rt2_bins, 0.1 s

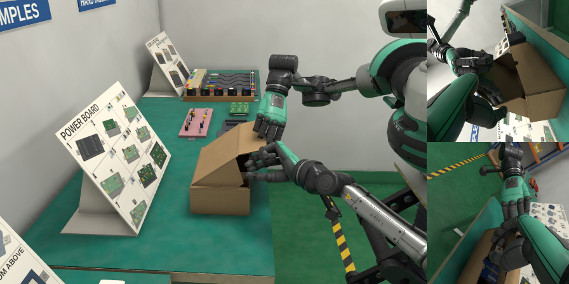R 440 -40 149, 29 0 -96, -3 100 -1, 14, tips 15 32 124, 24 61 125, 6 62 125, -10 40 67, -22 39 60. L 482 77 137, 93 -19 -31, 12 97 -22, 9, tips 19 -36 123, 23 -59 125, 7 -61 125, -10 -42 57, -22 -41 51. Base. Camera 487 858 571, 10 -90 -42, -100 -9 -3

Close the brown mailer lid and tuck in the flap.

0 128 128 128 128 128 128 218 128 128 128 128 128 128 128 128 128 128 128 128 128 128 128 129 135 130 133 141 123 154 128 133 128 128 122 128 128 123 128 128 127 131 129 130 129 128 128 128
